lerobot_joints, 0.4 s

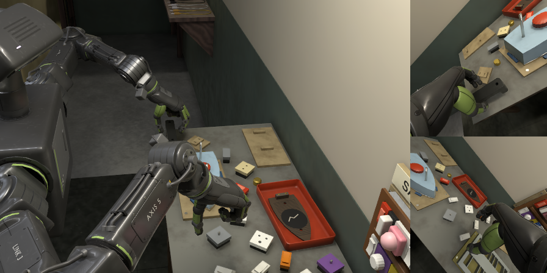R joints 124 69 -103 126 88 -69 40, 417 -224 153, 0 0 -100, 94 34 0, 68, tips 15 5 125, 24 88 126, 6 88 126, -10 40 66, -21 39 59. L joints 120 84 -115 140 64 -71 60, 374 288 56, 0 0 -100, -100 1 0, 45, tips 15 -17 124, 23 -77 125, 6 -77 125, -10 -40 66, -21 -39 59. Torso joints 270. Base. Camera 271 -856 782, 15 82 -55, 99 -16 3
{"right_j1.pos": 123.8, "right_j2.pos": 68.5, "right_j3.pos": -102.5, "right_j4.pos": 125.8, "right_j5.pos": 88.1, "right_j6.pos": -69.3, "right_j7.pos": 40.1, "right_grip.pos": 71, "right_thumb_x.pos": 15.3, "right_thumb_y.pos": 5.2, "right_thumb_z.pos": 124.7, "right_index_x.pos": 24.1, "right_index_y.pos": 88.1, "right_index_z.pos": 125.7, "right_middle_x.pos": 6.1, "right_middle_y.pos": 88.5, "right_middle_z.pos": 125.5, "right_ring_x.pos": -9.7, "right_ring_y.pos": 40.2, "right_ring_z.pos": 65.6, "right_little_x.pos": -21.4, "right_little_y.pos": 39.4, "right_little_z.pos": 59.2, "left_j1.pos": 120.0, "left_j2.pos": 84.2, "left_j3.pos": -115.1, "left_j4.pos": 140.3, "left_j5.pos": 64.0, "left_j6.pos": -70.8, "left_j7.pos": 60.3, "left_grip.pos": 47, "left_thumb_x.pos": 15.1, "left_thumb_y.pos": -17.0, "left_thumb_z.pos": 124.3, "left_index_x.pos": 23.5, "left_index_y.pos": -76.6, "left_index_z.pos": 125.2, "left_middle_x.pos": 6.4, "left_middle_y.pos": -76.8, "left_middle_z.pos": 125.1, "left_ring_x.pos": -9.9, "left_ring_y.pos": -40.1, "left_ring_z.pos": 66.1, "left_little_x.pos": -21.5, "left_little_y.pos": -39.3, "left_little_z.pos": 59.4, "t1.pos": 270.3, "forward.pos": 0.0, "left.pos": 0.0, "turn_left.pos": 0.0}

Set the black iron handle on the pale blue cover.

{"right_j1.pos": 123.8, "right_j2.pos": 68.5, "right_j3.pos": -102.5, "right_j4.pos": 125.8, "right_j5.pos": 88.1, "right_j6.pos": -69.3, "right_j7.pos": 40.1, "right_grip.pos": 71, "right_thumb_x.pos": 15.2, "right_thumb_y.pos": 4.7, "right_thumb_z.pos": 124.7, "right_index_x.pos": 24.2, "right_index_y.pos": 88.3, "right_index_z.pos": 125.7, "right_middle_x.pos": 6.1, "right_middle_y.pos": 89.4, "right_middle_z.pos": 125.5, "right_ring_x.pos": -9.7, "right_ring_y.pos": 40.2, "right_ring_z.pos": 65.6, "right_little_x.pos": -21.0, "right_little_y.pos": 39.5, "right_little_z.pos": 59.3, "left_j1.pos": 118.6, "left_j2.pos": 84.3, "left_j3.pos": -115.8, "left_j4.pos": 140.7, "left_j5.pos": 61.9, "left_j6.pos": -69.9, "left_j7.pos": 61.2, "left_grip.pos": 47, "left_thumb_x.pos": 15.3, "left_thumb_y.pos": -16.6, "left_thumb_z.pos": 124.4, "left_index_x.pos": 23.5, "left_index_y.pos": -76.8, "left_index_z.pos": 125.2, "left_middle_x.pos": 6.3, "left_middle_y.pos": -76.5, "left_middle_z.pos": 125.9, "left_ring_x.pos": -10.0, "left_ring_y.pos": -40.0, "left_ring_z.pos": 66.9, "left_little_x.pos": -21.1, "left_little_y.pos": -39.0, "left_little_z.pos": 60.2, "t1.pos": 270.3, "forward.pos": -0.1, "left.pos": 0.1, "turn_left.pos": 0.0}
